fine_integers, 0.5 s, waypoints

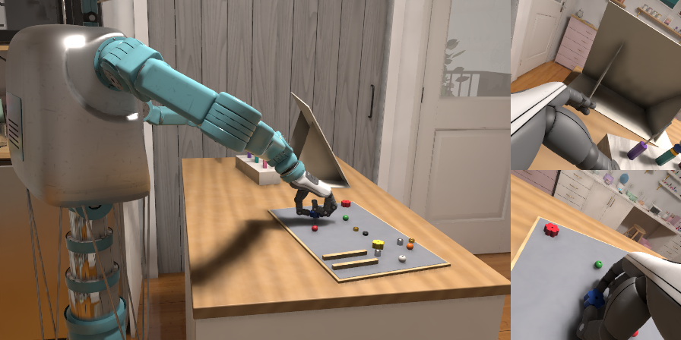R 457 -421 16, 12 12 -99, 70 -71 0, 12, tips 18 27 107, 18 64 108, 6 44 67. L 635 193 94, -8 -92 -37, -99 4 12, 96, tips 15 12 123, 21 -106 124, 4 -106 125. Base. Camera -360 -1256 463, 57 77 -27, 81 -59 2
45690,-42125,1643,-28404,-11636,-2479,1170,1761,2741,10652,1758,6420,10795,610,4401,6663,63506,19322,9448,14844,-14258,8710,9600,1516,1198,12310,2120,-10565,12424,410,-10618,12530,0,0,0

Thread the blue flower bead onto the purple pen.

48212,-34877,8329,-27531,-13386,-2441,898,1760,2920,10593,1855,6084,10659,611,4364,6742,63502,19347,9437,14847,-14261,8706,9600,1513,1192,12311,2122,-10561,12426,410,-10614,12531,-27,-9,1
